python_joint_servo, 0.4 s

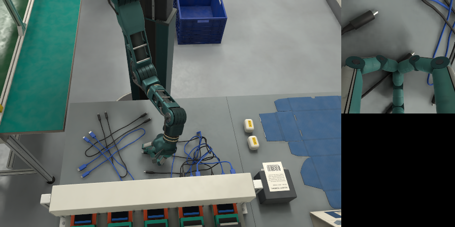R joints -50 16 89 -24 -80 172, 416 228 3, 15 -50 -85, -70 -66 27, 2, tips 0 -9 136, 7 4 133, -10 6 135. Torso joints 646. Base. Camera 838 427 1086, -50 -15 -85, -35 94 4
arm.servo_j([-0.865, 0.287, 1.548, -0.422, -1.404, 2.994])
arm.gripper.move(0.002)
arm.move_thumb(0.000, -0.009, 0.136)
arm.move_index(0.007, 0.004, 0.133)
arm.move_middle(-0.010, 0.006, 0.135)
torso.move(0.646)
base.move(0.000, 0.000, 0.000)

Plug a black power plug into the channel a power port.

arm.servo_j([-0.871, 0.282, 1.571, -0.444, -1.418, 2.993])
arm.gripper.move(0.000)
arm.move_thumb(0.000, -0.002, 0.131)
arm.move_index(0.002, 0.001, 0.130)
arm.move_middle(-0.001, 0.001, 0.129)
